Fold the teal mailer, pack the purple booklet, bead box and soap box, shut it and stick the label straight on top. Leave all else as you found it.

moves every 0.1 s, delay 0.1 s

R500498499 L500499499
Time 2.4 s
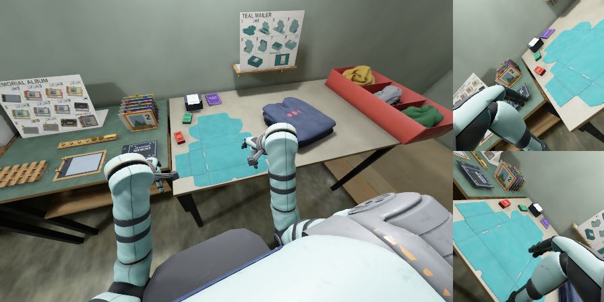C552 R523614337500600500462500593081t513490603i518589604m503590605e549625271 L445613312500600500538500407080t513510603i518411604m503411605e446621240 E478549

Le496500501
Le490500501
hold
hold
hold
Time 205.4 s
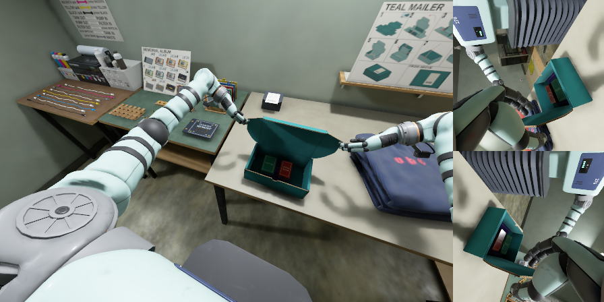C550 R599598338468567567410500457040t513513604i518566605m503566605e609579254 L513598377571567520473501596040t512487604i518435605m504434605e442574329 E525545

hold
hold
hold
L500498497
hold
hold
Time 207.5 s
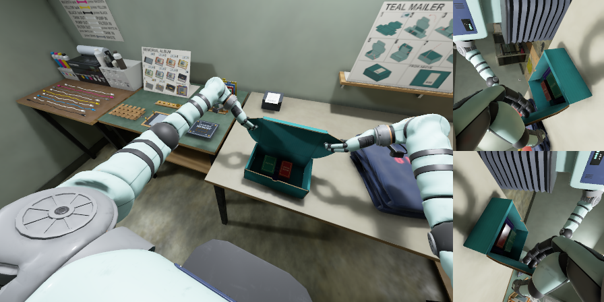C550 R592606344468566568410501457029t513519604i518561605m503561605e603581259 L522606376571567521473499596030t512482604i517440605m504440605e449577328 E525545

Rt500504500i500496500m500496500 Lt500496500i500505500m500505500
Rt500504500i500496500m500496500 Lt500496500i500505500m500505500
Rt500504500i500496500m500496500 Lt500496500i500505500m500505500
Rt500504500i500496500m500496500 Lt500496500i500505500m500505500
Rt500504500i500496500m500496500 L500498498500500499500t500496500i500505500m499500500
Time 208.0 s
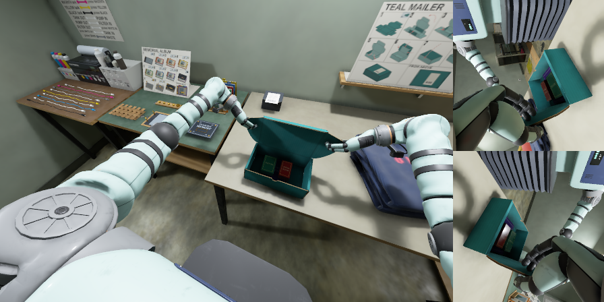C550 R592606345468566568410501457019t513524604i518555605m503556605e603581259 L522606376571567521473499596019t513478604i517447605m504446605e449577328 E525545

Rt500499500i500496500m500501500 Lt500501500i500505500m500499500
Ri500496500 Li500505500
Ri500496500 Li500506500
Ri500496500 Li500506500
Rt500499500i500496500 Lt501488497i500507497m500505498
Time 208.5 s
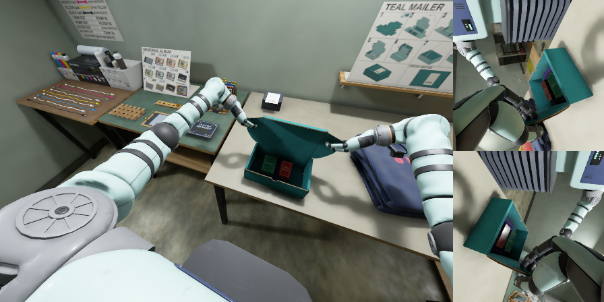C550 R592606344468566568410501457016t513524605i518549605m503556605e603581259 L522606376572566521473499596015t513478604i518455606m504446606e449577328 E525545

Ri500496500 Lt502478494i499511494m500508497
Ri500495500 Lt501485496i499507496m500505498
Rt500502500i500497500 Li499508495m500504498
Rt501513497i500494497m500497499 Lt501490496i499511494m500505498
Rt502521493i499489494m500494498 Lt501487495i499513493m500506498
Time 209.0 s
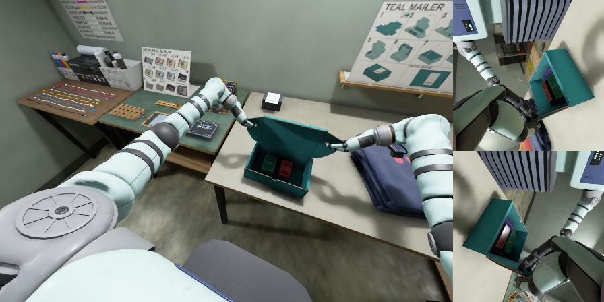C550 R592606344468566568410501457015t513523605i518545606m503556605e603581259 L522606376572566521473500596003t513469603i517457604m504449604e449577328 E525545

Rt502522492i499487493m500493498
Rt501516494i499486493m500494498 Lt502486495i499513494m500506498
Rt501511496i498488494m500496499 Lt502485495i497510496
Rt502513495i498487493 Lt502484494m500506497
Ri501486494
